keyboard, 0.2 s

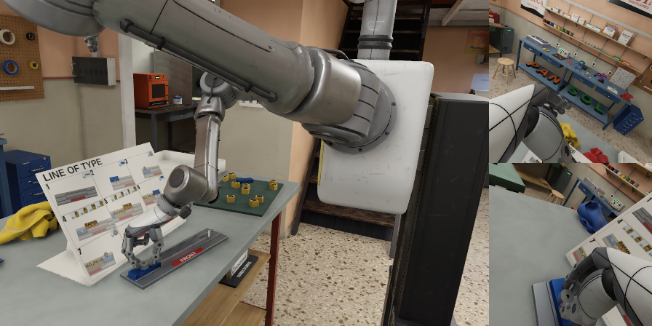R -236 499 799, 0 100 -1, -98 0 -18, 19, tips 16 32 134, 26 67 136, 7 67 135, -11 43 71. L -271 -46 822, -18 57 80, 95 -11 29, 104, tips 9 10 133, 25 -112 135, 6 -113 135, -11 -113 131. Base. Camera 542, 1 27 96, 100 -4 0

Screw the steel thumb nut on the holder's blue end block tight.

R> x17 thumb 2 15 -8 index -1 -8 -3 middle 0 -7 -4
